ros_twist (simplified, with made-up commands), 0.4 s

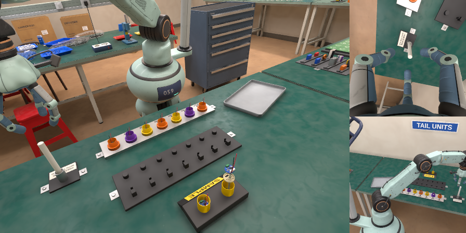R 354 -533 201, 0 -1 -100, 97 -24 0, 60, tips 0 -38 147, 33 19 147, -33 19 147. Base. Camera 853 -441 439, -72 40 -57, 54 84 -9

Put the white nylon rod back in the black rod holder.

finished: true
